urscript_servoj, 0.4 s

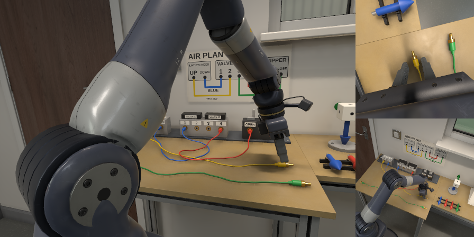R joints 27 46 78 -17 49 69, 514 -285 39, 2 -25 -97, -100 -7 -1, 33. Torso joints 438. Camera -122 -190 318, 91 31 -25, 31 -95 -6
servoj([0.4705, 0.8011, 1.3634, -0.2897, 0.8565, 1.2090])
rq_move(178)
set_torso([0.438])

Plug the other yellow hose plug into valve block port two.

servoj([0.4720, 0.8409, 1.3725, -0.3027, 0.8088, 1.2271])
